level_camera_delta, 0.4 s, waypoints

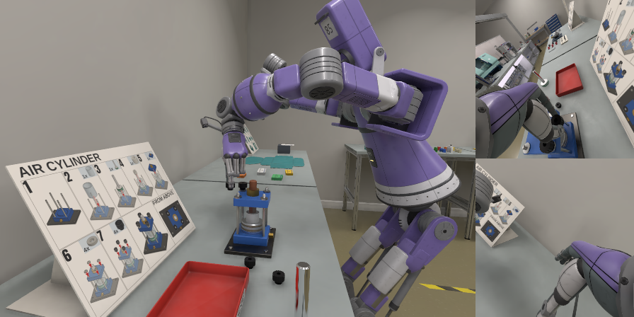R 36 12 1105, 0 100 0, -100 0 2, 96, tips 15 -12 123, 21 106 124, 4 106 125, -13 107 122. L -19 185 751, 0 100 0, -15 0 99, 9, tips 17 -30 124, 16 -63 125, 7 -44 63, -10 -43 55. Base. Camera 350, 0 16 99, 100 0 0

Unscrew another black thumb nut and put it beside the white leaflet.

R500500500 L462551573500576500491t500489498i502510497m500500500r500500500 B500500500
